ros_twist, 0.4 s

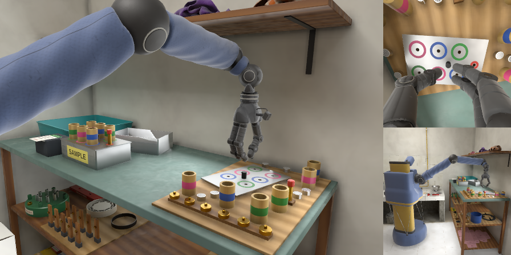R 171 -1143 107, 0 0 -100, -11 99 0, 22, tips 0 -23 177, 15 22 178, -15 22 178. Base. Camera -522 -526 372, 85 -49 -19, -50 -87 2

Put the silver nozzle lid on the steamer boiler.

twist: {linear: {x: 0.002, y: 0.001, z: -0.097}, angular: {x: 0.00, y: 0.00, z: 0.00}}
gripper: {position: 0.022}
thumb: {thumb_x: 0.000, thumb_y: 0.000, thumb_z: 0.000}
index: {index_x: 0.000, index_y: 0.000, index_z: 0.000}
middle: {middle_x: 0.000, middle_y: 0.000, middle_z: 0.000}
cmd_vel: {linear: {x: 0.000, y: 0.000}, angular: {z: 0.000}}
